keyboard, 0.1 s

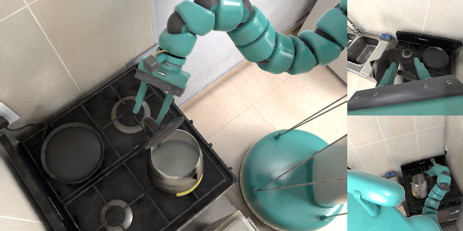R -56 775 283, -36 64 -68, -91 -7 41, 48. Camera 1113, 0 94 34, 100 0 0

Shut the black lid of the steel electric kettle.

> d7 f1 s13
